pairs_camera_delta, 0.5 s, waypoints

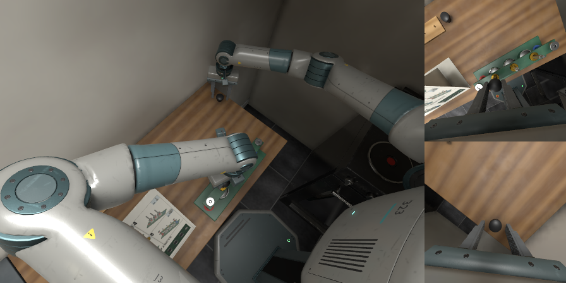R 38 -220 1029, -5 41 91, -99 -16 1, 59. L 42 132 702, -5 42 91, 87 -42 25, 36. Base. Camera 876, 6 -41 -91

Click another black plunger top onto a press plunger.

R: position x=+0 y=+4 z=+8 rotation rx=+0.2 ry=-0.1 rz=+0.0 | L: position x=-1 y=+9 z=+18 rotation rx=+0.1 ry=+0.0 rz=+0.0 grip=-10
